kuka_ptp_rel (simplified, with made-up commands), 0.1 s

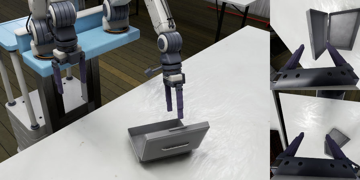R joints 16 2 129 0 48 -16, 560 -263 366, 0 0 -100, 0 100 0, 80. L joints -20 43 89 5 26 79, 822 -24 268, 34 -17 -93, -82 43 -38, 80. Torso joints 899. Camera 1250 -662 895, -57 58 -58, 70 71 2

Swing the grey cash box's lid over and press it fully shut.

L: PTP_REL {A1 -0.05, A2 2.22, A3 -1.58, A4 -0.03, A5 -0.64, A6 0.08}
